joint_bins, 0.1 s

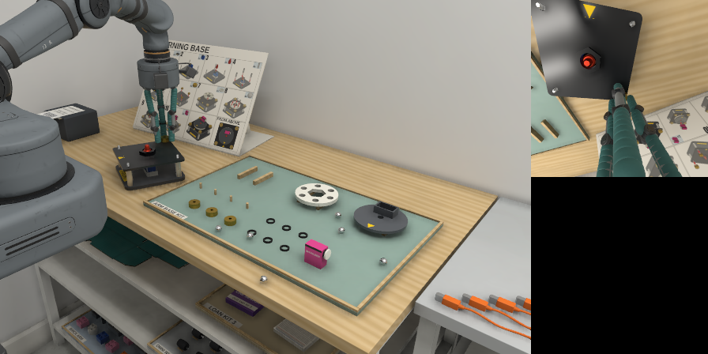R joints -86 69 64 48 -23 80 148, 553 305 878, 0 0 -100, -45 89 0, 26. Torso joints 754. Camera -171 -648 1319, 69 58 -43, 64 -77 1

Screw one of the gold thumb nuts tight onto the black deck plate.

131 124 125 134 129 124 90 77 128
